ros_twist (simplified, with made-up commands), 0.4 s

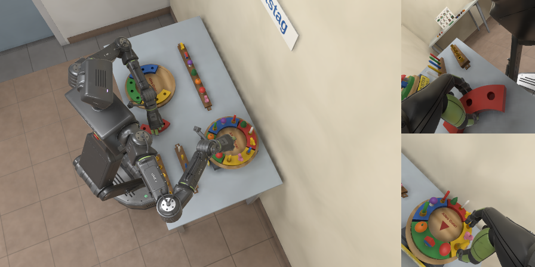R 351 -431 234, 5 -1 -100, 99 -15 5, 60, tips 15 9 125, 24 84 126, 6 84 125, -10 40 66, -21 39 60. L 194 -60 23, -1 -2 -100, 44 90 -2, 46, tips 15 -15 125, 24 -76 126, 6 -77 126, -10 -40 66, -21 -39 60. Base. Camera -72 -722 1712, 24 26 -93, 74 -67 1

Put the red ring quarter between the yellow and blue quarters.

right_twist: {linear: {x: 0.000, y: 0.000, z: 0.000}, angular: {x: 0.00, y: 0.00, z: 0.00}}
right_gripper: {position: 0.060}
right_thumb: {thumb_x: 0.000, thumb_y: 0.000, thumb_z: 0.000}
right_index: {index_x: 0.000, index_y: 0.000, index_z: 0.000}
right_middle: {middle_x: 0.000, middle_y: 0.000, middle_z: 0.000}
right_ring: {ring_x: 0.000, ring_y: 0.000, ring_z: 0.000}
right_little: {little_x: 0.000, little_y: 0.000, little_z: 0.000}
left_twist: {linear: {x: 0.001, y: 0.000, z: 0.005}, angular: {x: 0.00, y: 0.00, z: 0.00}}
left_gripper: {position: 0.029}
left_thumb: {thumb_x: 0.002, thumb_y: -0.043, thumb_z: -0.007}
left_index: {index_x: -0.003, index_y: 0.020, index_z: -0.003}
left_middle: {middle_x: 0.000, middle_y: 0.020, middle_z: -0.006}
left_ring: {ring_x: 0.000, ring_y: -0.001, ring_z: -0.011}
left_little: {little_x: 0.002, little_y: -0.004, little_z: -0.012}
cmd_vel: {linear: {x: 0.000, y: 0.000}, angular: {z: 0.000}}
